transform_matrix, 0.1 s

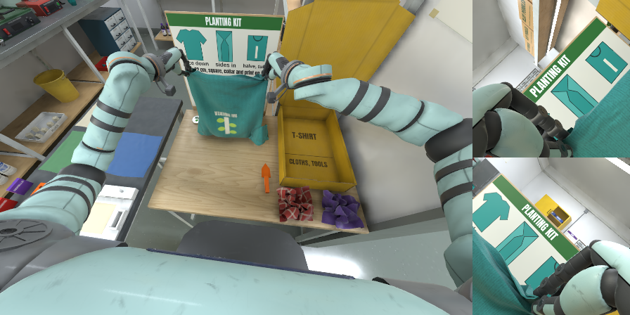R 590 -26 1155, 55 27 -79, 71 34 61, 0, tips 12 32 105, 18 43 106, 3 39 105. L 589 229 1155, 57 -19 -80, -76 25 -61, 0, tips 13 -29 106, 19 -42 105, 4 -42 106. Base. Head 7 55. Camera 86 9 1453, 53 7 -85, 12 -99 0
right matrix: -0.437 0.713 0.548 0.590 0.899 0.342 0.273 -0.026 0.007 0.612 -0.791 1.155; gripper: 0.000; thumb: 0.012 0.032 0.105; index: 0.018 0.043 0.106; middle: 0.003 0.039 0.105
left matrix: -0.315 -0.755 0.575 0.589 -0.949 0.250 -0.192 0.229 0.002 -0.606 -0.796 1.155; gripper: 0.000; thumb: 0.013 -0.029 0.106; index: 0.019 -0.042 0.105; middle: 0.004 -0.042 0.106
base: 0.000 0.000 0.000
head: 0.116 0.967

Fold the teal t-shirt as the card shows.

right matrix: -0.452 0.728 0.515 0.570 0.892 0.362 0.271 -0.026 0.011 0.582 -0.813 1.138; thumb: 0.014 0.052 0.098; index: 0.016 0.029 0.100; middle: 0.004 0.035 0.103
left matrix: -0.340 -0.771 0.539 0.569 -0.941 0.277 -0.196 0.230 0.002 -0.574 -0.819 1.139; thumb: 0.013 -0.040 0.102; index: 0.017 -0.034 0.103; middle: 0.004 -0.039 0.104
